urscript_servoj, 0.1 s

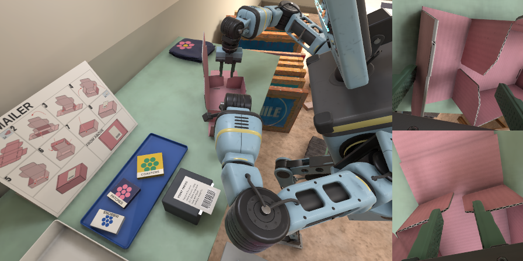R joints 144 50 -99 104 -77 91 -46, 521 -253 83, 1 1 -100, -98 -18 -2, 39. L joints 135 40 -92 121 96 -57 94, 461 31 71, 12 -54 -84, 18 -82 55, 99. Torso joints 263. Base. Camera 423 593 641, 19 -63 -75, -96 -27 -2
servoj([2.5201, 0.8653, -1.7248, 1.8191, -1.3488, 1.5951, -0.8062]) # right
rq_move(166) # right
servoj([2.3491, 0.6901, -1.5988, 2.1064, 1.6696, -0.9906, 1.6405]) # left
rq_move(24) # left
set_torso([0.263])
set_base([0.000, 0.000, 0.0000])

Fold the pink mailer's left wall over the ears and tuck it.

servoj([2.5044, 0.8633, -1.7357, 1.8161, -1.3561, 1.5867, -0.8143]) # right
rq_move(162) # right
servoj([2.3302, 0.6485, -1.6290, 2.0840, 1.6309, -1.0072, 1.6582]) # left
rq_move(1) # left
set_base([0.000, 0.000, -0.0001])
